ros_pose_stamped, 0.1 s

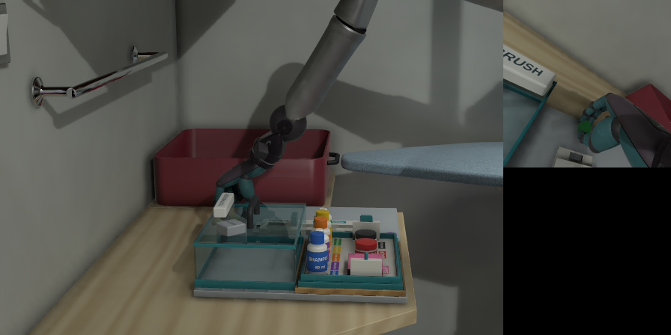R 707 52 35, 0 0 -100, 99 15 0, 15, tips 15 32 124, 24 61 125, 6 63 125, -10 40 61, -21 40 55. Base. Camera -86 1557 541, 44 -87 -23, -90 -44 -2
pose: {position: {x: 0.7072, y: 0.0518, z: 0.0347}, orientation: {x: 0.651, y: 0.759, z: -0.001, w: 0.001}}
gripper: {position: 0.0154}
thumb: {thumb_x: 0.0151, thumb_y: 0.0316, thumb_z: 0.1242}
index: {index_x: 0.0244, index_y: 0.0607, index_z: 0.1255}
middle: {middle_x: 0.0056, middle_y: 0.0633, middle_z: 0.1254}
ring: {ring_x: -0.0095, ring_y: 0.0399, ring_z: 0.0605}
little: {little_x: -0.0206, little_y: 0.0397, little_z: 0.0546}
base: {forward: 0.0000, left: 0.0000, turn_left: 0.000}

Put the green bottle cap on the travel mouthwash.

pose: {position: {x: 0.6893, y: 0.0579, z: 0.0738}, orientation: {x: 0.674, y: 0.739, z: -0.002, w: 0.001}}
gripper: {position: 0.0005}
thumb: {thumb_x: 0.0170, thumb_y: 0.0485, thumb_z: 0.1187}
index: {index_x: 0.0228, index_y: 0.0529, index_z: 0.1232}
middle: {middle_x: 0.0054, middle_y: 0.0547, middle_z: 0.1214}
ring: {ring_x: -0.0096, ring_y: 0.0399, ring_z: 0.0581}
little: {little_x: -0.0206, little_y: 0.0396, little_z: 0.0530}
